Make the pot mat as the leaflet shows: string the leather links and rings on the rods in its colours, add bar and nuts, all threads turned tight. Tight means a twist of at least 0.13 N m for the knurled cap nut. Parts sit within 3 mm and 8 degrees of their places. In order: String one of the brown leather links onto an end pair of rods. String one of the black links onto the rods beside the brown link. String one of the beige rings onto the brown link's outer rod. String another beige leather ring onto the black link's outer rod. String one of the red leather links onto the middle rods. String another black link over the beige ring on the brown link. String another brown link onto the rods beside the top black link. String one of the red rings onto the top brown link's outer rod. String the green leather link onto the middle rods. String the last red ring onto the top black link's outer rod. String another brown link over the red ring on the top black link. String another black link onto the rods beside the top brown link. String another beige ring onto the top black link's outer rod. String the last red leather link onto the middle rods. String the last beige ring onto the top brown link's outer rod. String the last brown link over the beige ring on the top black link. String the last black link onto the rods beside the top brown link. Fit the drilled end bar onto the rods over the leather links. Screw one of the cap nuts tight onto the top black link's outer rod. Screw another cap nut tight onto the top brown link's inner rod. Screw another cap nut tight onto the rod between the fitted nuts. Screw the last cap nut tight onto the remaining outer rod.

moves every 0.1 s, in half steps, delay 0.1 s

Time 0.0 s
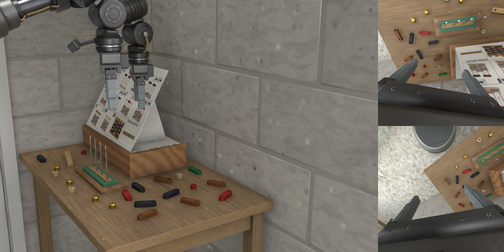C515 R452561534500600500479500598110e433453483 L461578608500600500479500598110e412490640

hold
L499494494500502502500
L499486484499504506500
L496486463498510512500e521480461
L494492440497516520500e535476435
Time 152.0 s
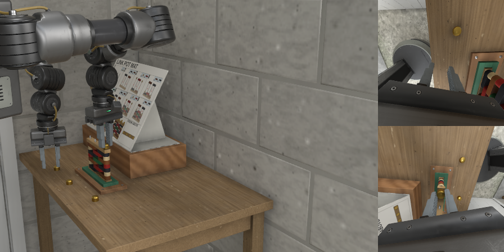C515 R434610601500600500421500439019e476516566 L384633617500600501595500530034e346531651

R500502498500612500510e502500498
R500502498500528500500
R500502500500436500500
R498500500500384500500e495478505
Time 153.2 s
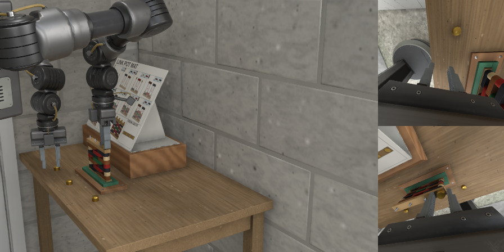C515 R434610600500600500559500419029e473507568 L384633617500600500595500530034e346531651

R500500500500374500500e486476508
R500500500500374500500
R500498500500372500500
R500498500500372500500e487476506
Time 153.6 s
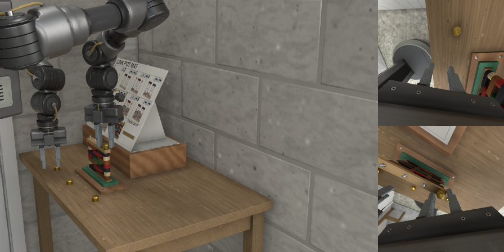C515 R434610601500600500599500484029e471503569 L384633617500600500595500530034e346531651

R498500500500372502500e498496502
R500500500500372500500
R500500498500372500500e502500498
R500500500500372500500e502504498
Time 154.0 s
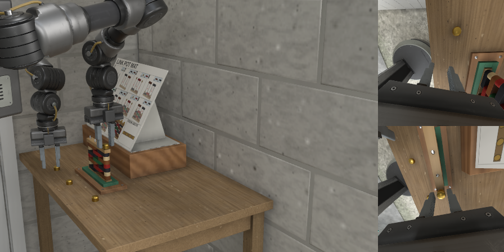C515 R434610601500600500566500575029e470501570 L384633617500600500595500530034e346531651

R500498500500374502500
R500500500500372500500e500498500
R500500500500372500500e500498500
R500500500500372500500
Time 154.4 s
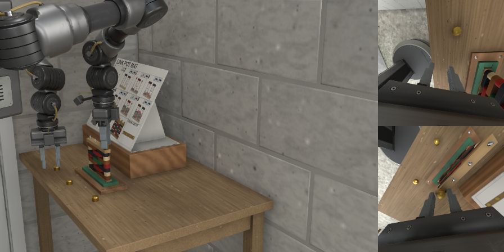C515 R434610601500600500482500598029e470501570 L384633617500600500595500530034e346531651

R500500500500390500479
R500500500500472500500
R498500500500564500500
R500500500500616500500
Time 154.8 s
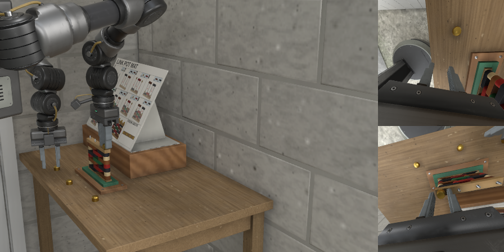C515 R434610601500600500459500591020e470501570 L384633617500600500595500530034e346531651

R500500500500626500500
R500500500500626500500
R500500500500628500500e511518494
R500500500500628500500
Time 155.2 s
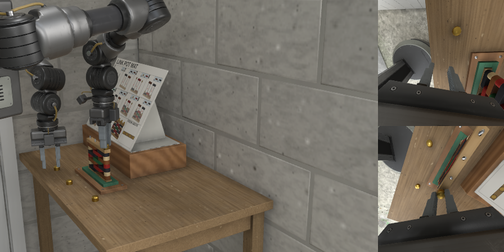C515 R434610601500600500546500589019e473506569 L384633617500600500595500530034e346531651

R500500500500626500500
R500500500500628500500
R500500500500628500500e507516495
R500500500500628500500
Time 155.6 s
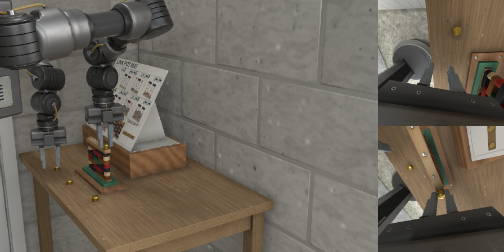C515 R434610601499600500598501520019e475510567 L384633617500600500595500530034e346531651

R500500500500626498500
R498500498500628498500
R500500500500628500500e507518495
R500500500500628500500
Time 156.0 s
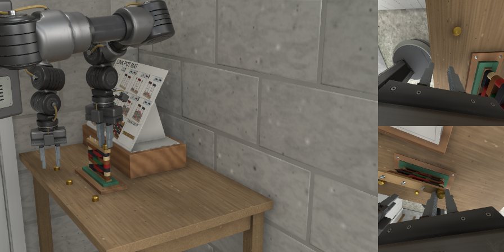C515 R434610601500600500577500436019e476514566 L384633617500600500595500530034e346531651

R500500500500628500500
R498500500500630500500e500500500
R500500500500628500500e498494502
R500500500500628500500
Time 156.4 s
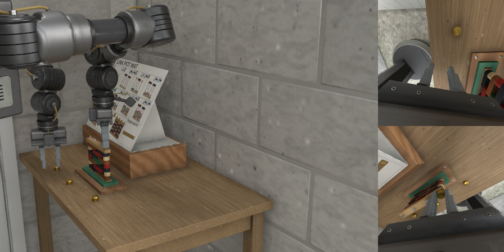C515 R434610601500600500497500400019e476515566 L384633617500600500595500530034e346531651

R500500500500626500500e500506498
R500500500500628500500e498494502
R500500500500628500500e498494502
R500500500500628500500
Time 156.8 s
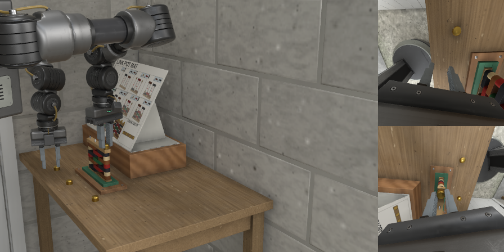C515 R434610601500600500421500439019e476515566 L384633617500600500595500530034e346531651

R500500500500620500500e500498500
R500500500500578500500e493486505
R500500498500532500500
hold
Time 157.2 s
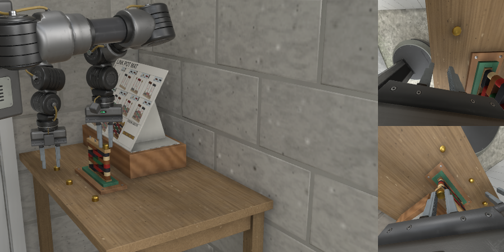C515 R434610601500600500400500492019e476514566 L384633617500600500595500530034e346531651

hold
hold
hold
R500500500500452500511
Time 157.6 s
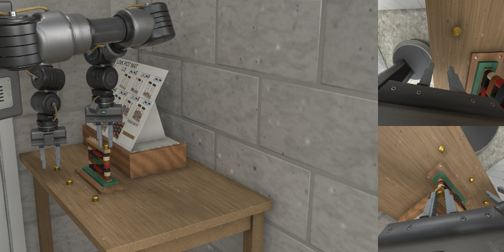C515 R434610601500600500400500492019e476514566 L384633617500600500595500530034e346531651

R500500500500402500500e493486505
R500500500500376500500
R500500500500372500500e488478508
R498500500500374500500
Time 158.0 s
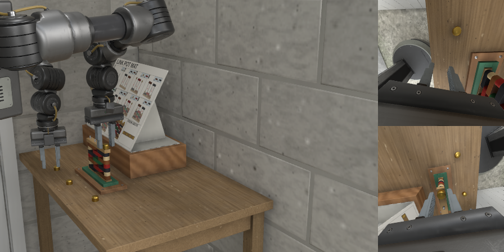C515 R434610601500600500433500425030e475511567 L384633617500600500595500530034e346531651

R500500500500372500500
R500500498500376500500e493480505
R500498500500374500500
R500498500500372500500
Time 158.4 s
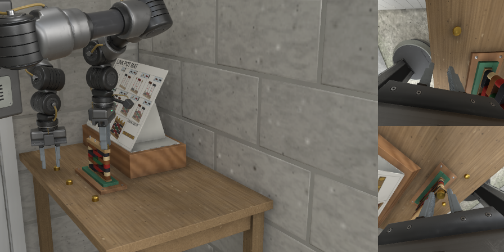C515 R434610601500600500516500401030e473507568 L384633617500600500595500530034e346531651

R498502500500374500500e489480506
R500500500500374500500
R500498500500374500500
R500498500500374500500e487474506
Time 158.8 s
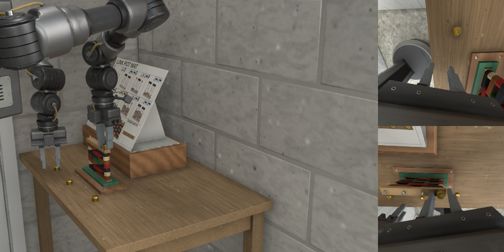C515 R434610601500600500587499450030e471503570 L384633617500600500595500530034e346531651

R500500500500374502500e496488501
R500500500500374502500
R500500500500374500500e500498500
R502500500502374500500e505506497
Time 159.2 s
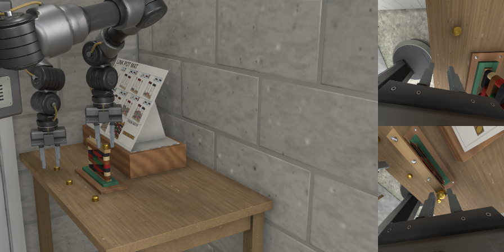C515 R434610601500600500593500536030e470501570 L384633617500600500595500530034e346531651

R500500500500374500500
R500500500500374500500
R500498500500374500500e504506499
R500498498500372500500
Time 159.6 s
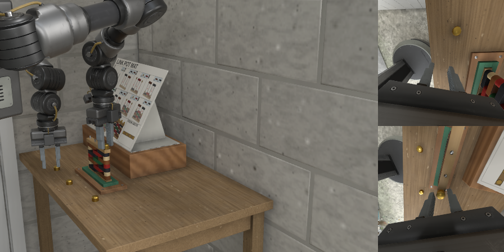C515 R434610601500600500531500595030e470501570 L384633617500600500595500530034e346531651

R500500498500374500500
R500502500500376500500
R498500500500390500479
R498498500500470500500e493492503
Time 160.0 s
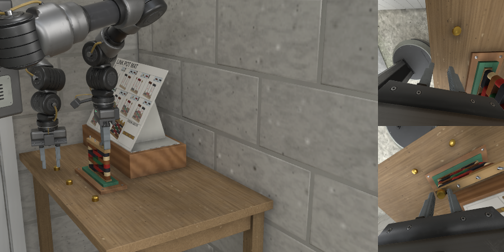C515 R434610601500600500457500590030e469500571 L384633617500600500595500530034e346531651

R500500500500558500500
R500500500500610500500
R500500500500622500500
R500500500500622500500e511518494
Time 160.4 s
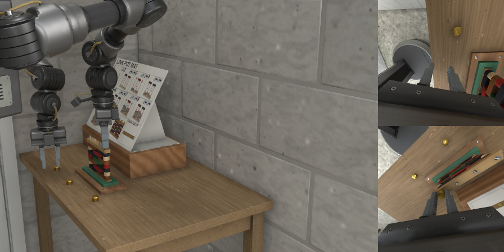C515 R434610601500600500493500600020e470501570 L384633617500600500595500530034e346531651

R500500500500622500500
R500500500500622500500
R500502500500622500500e509518495
R500502500500620500500
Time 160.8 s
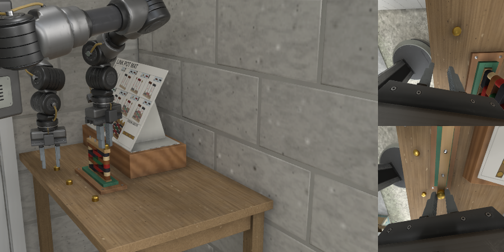C515 R434610601500600500578500562020e472506569 L384633617500600501595500530034e346531651

R500502500500620500500
R500502500500620500500
R500502500500622500500
R500502498500622500500e507516495
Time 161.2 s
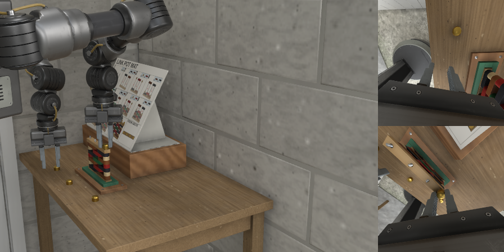C515 R434610601500600500599500483020e475510568 L384633617500600500595500530034e346531651

R500502500500622500500
R500502500500622498500
R500502500500622500500
R500502500500622500500
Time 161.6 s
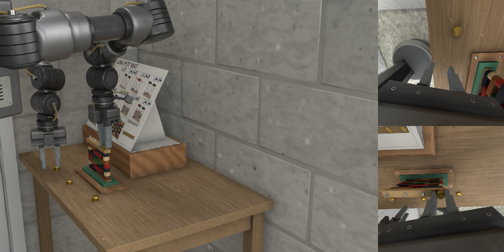C515 R434610601500600500552500415020e476514567 L384633617500600500595500530034e346531651

R500502500500622500500e503516496
R500502500500620500500
R500502500500616500500e498494502 Le500502500
R500502500500592500500
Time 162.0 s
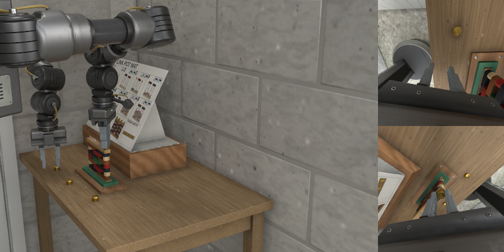C515 R434610601500600500471500404020e477516566 L384633617500600501595500530034e346531651

R500502500500564500500
R500502500500548500500
R500502500500546500500e500504500
R500502500500546500500
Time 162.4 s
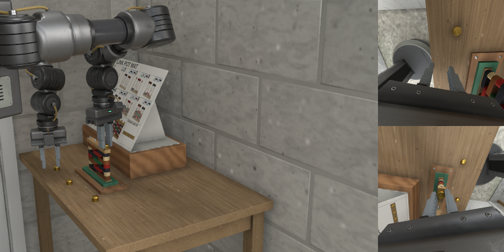C515 R434610601500600500436500423020e477516566 L384633617500600500595500530034e346531651

R500502500500544500500
R500502500500544500500
R500502500500542500500e498494502
R500502500500532500500e493486505
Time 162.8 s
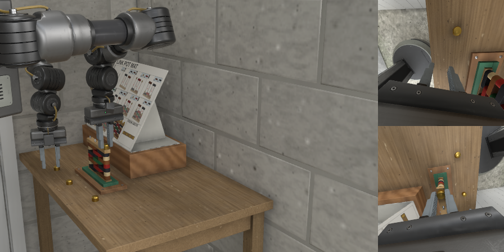C515 R434610601500600500415500447020e477517566 L384633617500600500595500530034e346531651

R500500500500522500500
R500500500500516500500e498494502
R500500500500514500500
R500500500500514500500
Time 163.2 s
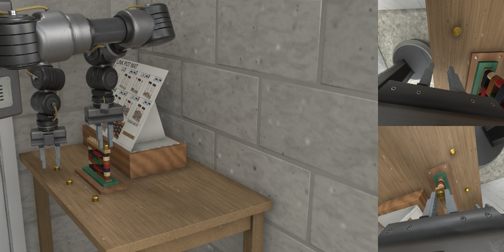C515 R434610601500600500410500457019e476515566 L384633617500600500595500530034e346531651

R500500500500518500500
R500500500500528500500
R500500500500536500500
R500500500500532500500
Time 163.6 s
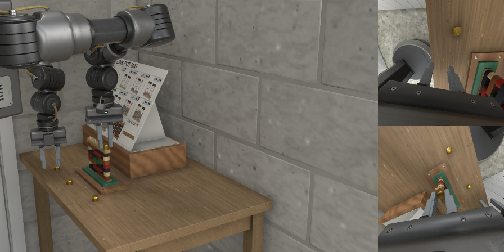C515 R434610601500600500404500472019e476516566 L384633617500600500595500530034e346531651

R500500500500522500500
R500500500500516500500
R500500500500516500500
R500500500500516500500
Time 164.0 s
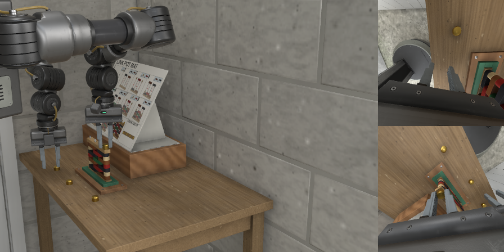C515 R434610601500600500401500488019e477517566 L384633617500600500595500530034e346531651

R500500500500516500500
R500500500500516500500e502494500
R500500500500500500500e500500500
hold
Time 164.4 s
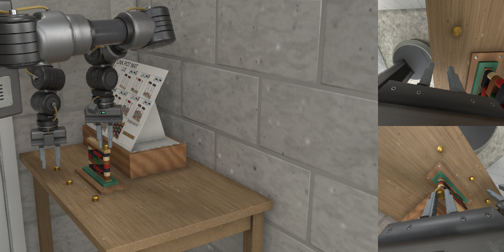C515 R434610601500600500400500496019e477517566 L384633617500600501595500530034e346531651

hold
hold
hold
R500500500500504500500
R500500500500526500500
